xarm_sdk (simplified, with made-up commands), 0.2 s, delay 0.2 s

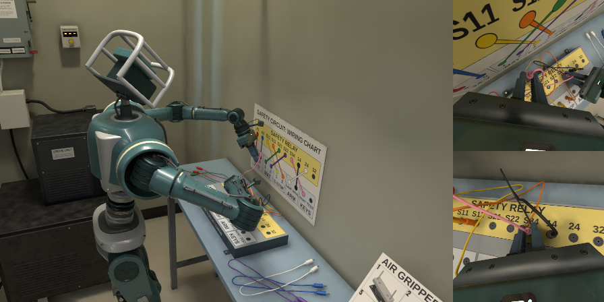R 498 -61 921, 55 20 -81, 34 -94 0, 12. L 592 108 1072, 34 -41 -85, -71 -71 5, 13. Base. Camera -130 -1184 1774, 37 83 -42, 92 -39 3
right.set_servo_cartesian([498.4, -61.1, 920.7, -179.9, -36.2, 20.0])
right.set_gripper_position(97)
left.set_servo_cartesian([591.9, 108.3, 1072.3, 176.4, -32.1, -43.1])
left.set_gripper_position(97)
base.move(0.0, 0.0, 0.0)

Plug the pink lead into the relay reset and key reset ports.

right.set_servo_cartesian([497.4, -61.7, 920.1, -179.8, -35.1, 19.9])
right.set_gripper_position(212)
left.set_servo_cartesian([593.2, 108.4, 1071.4, 176.3, -32.1, -43.0])
left.set_gripper_position(0)
base.move(-0.1, -0.1, 0.0)
